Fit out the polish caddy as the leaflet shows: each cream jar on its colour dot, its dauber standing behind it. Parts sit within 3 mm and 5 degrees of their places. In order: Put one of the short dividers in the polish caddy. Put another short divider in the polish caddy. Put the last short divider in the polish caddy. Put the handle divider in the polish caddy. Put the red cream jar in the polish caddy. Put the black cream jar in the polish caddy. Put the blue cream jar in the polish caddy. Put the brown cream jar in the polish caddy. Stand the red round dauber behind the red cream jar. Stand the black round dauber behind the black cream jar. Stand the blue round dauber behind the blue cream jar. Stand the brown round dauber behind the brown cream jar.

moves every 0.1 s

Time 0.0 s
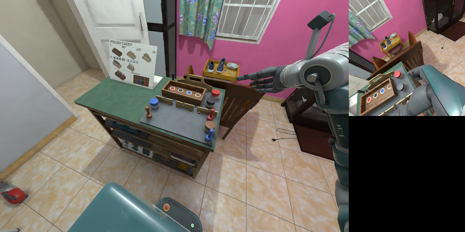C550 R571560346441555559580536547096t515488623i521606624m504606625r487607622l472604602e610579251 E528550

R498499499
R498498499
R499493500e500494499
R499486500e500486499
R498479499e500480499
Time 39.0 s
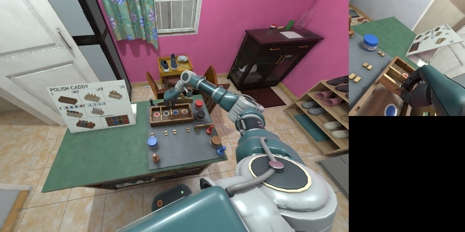C555 R496645370498600495401498484000t515538625i524554625m507554627r490543556l478542551e571590316 E478555

R500505498
R500503500
R499502500
hold
R499500499502500500500
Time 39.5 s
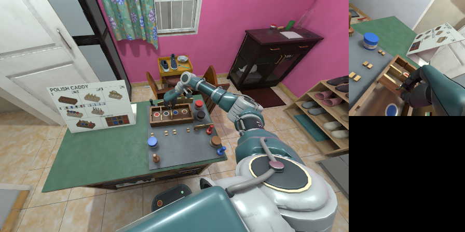C555 R496647370498600495401498484000t515538625i524554625m507554627r490543556l478542551e570590316 E478555

R500501498504500500500m499493497
R500502496505500501500
R500502496505500501500
R500502497
R499502498
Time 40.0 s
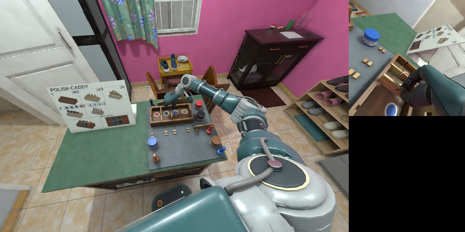C555 R496649370497600502401498484000t515538625i524554625m507553627r490543556l478542551e573591315 E478555

R499502498
hold
R500499498
hold
hold
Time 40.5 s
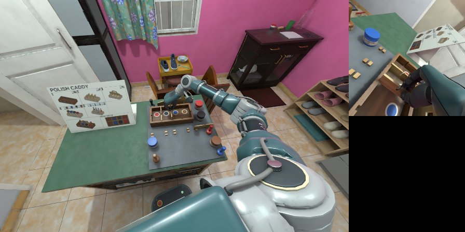C555 R496649370497600502401498484000t515538625i524554625m507553627r490543556l478542551e573591314 E478555

hold
R500501498501499501500
R500503498502499501500
R500507499
R499510499
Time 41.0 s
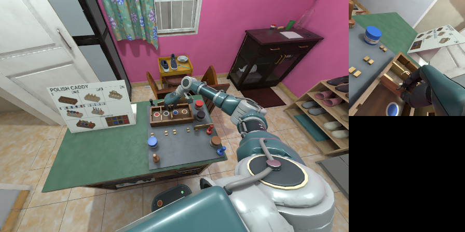C555 R496652370496600504401497483000t515538625i524554625m507553627r490543556l478542551e573592314 E478555

R499512499
R500511498
R500509498
R499506499t502512496m499493496
R499503499
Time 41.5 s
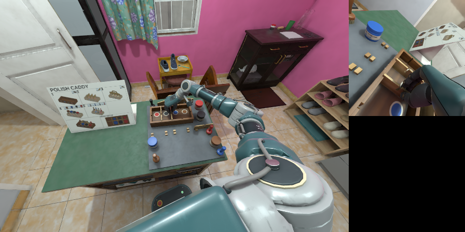C555 R496657370496600504401497483000t516538625i524554625m507553626r490543556l478542551e572594313 E478555

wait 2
Rt501506498i500498499m499496498
Rt500499500i500499500m500499500
Ri500501500m500501500
Rt500499500i500502500m500502500
R500499498t500498500i500503500m500503500
R500497498t500497500i500503500m500503500
R499493499t500493500i500508500m500509499r500498503l500499501
